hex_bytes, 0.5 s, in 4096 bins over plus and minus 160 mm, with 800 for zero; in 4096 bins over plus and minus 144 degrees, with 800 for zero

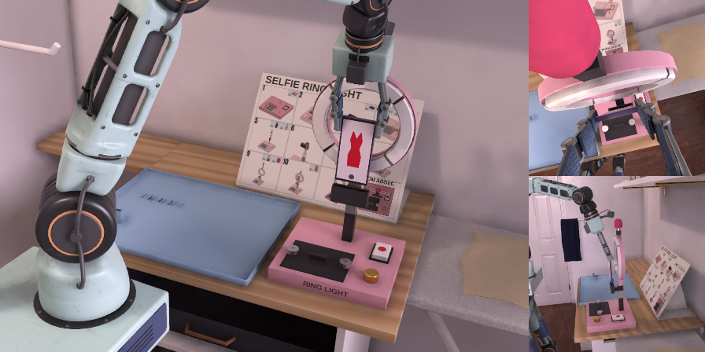R 204 434 1095, 11 94 32, 94 0 -35, 66. Base. Camera 754, 2 45 89, 100 -5 0

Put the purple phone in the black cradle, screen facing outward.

7E980C864800800800971800800800
